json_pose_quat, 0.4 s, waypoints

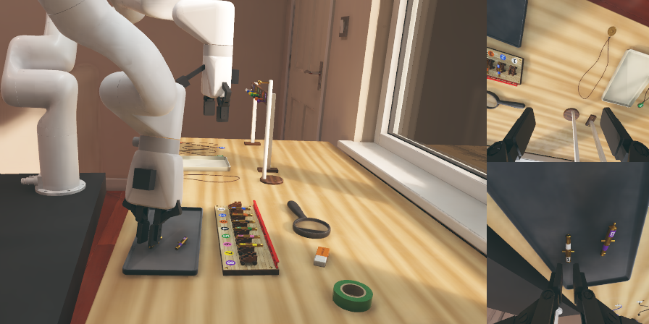R 292 -73 44, -12 -23 -97, 88 -47 0, 15. L 467 274 211, 0 0 -100, -21 98 0, 89. Camera 293 -813 392, 22 94 -27, 98 -21 5
{"right": {"position": [0.292, -0.073, 0.044], "rotation": [0.067, 0.849, 0.512, -0.113], "gripper": 0.015}, "left": {"position": [0.467, 0.274, 0.211], "rotation": [0.001, 0.106, -0.994, 0.000], "gripper": 0.089}}

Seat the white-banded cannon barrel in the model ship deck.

{"right": {"position": [0.293, -0.075, 0.034], "rotation": [0.066, 0.849, 0.512, -0.112]}, "left": {"rotation": [0.002, 0.105, -0.994, -0.001]}}
